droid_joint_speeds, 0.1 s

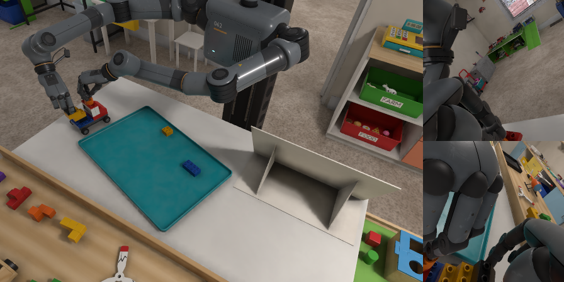R joints 56 69 -50 69 118 -73 -67, 631 -361 877, 2 2 -100, 32 95 2, 13, tips 16 27 123, 25 67 124, 6 45 63, -14 43 56. L joints 80 -2 -81 68 34 -42 60, 535 -354 891, 18 -23 -96, -61 73 -29, 0, tips 16 -45 121, 24 -52 125, 6 -51 124, -13 -50 121. Torso joints 579. Base. Camera 1008 502 1607, -59 -36 -72, -59 80 8

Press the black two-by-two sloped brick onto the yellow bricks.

[0.00, -0.04, -0.01, -0.06, -0.01, -0.01, -0.04, 1.00, 0.000, 0.000, 0.000, 0.000, 0.000, 0.000, 0.000, 0.000, 0.000, 0.000, 0.000, 0.000, 0.12, 0.05, -0.17, 0.00, 0.08, 0.11, 0.15, 1.00, 0.000, 0.000, 0.000, -0.010, 0.030, -0.002, 0.000, 0.000, 0.000, -0.001, 0.041, -0.001, -0.004, 0.000, 0.000, 0.00]
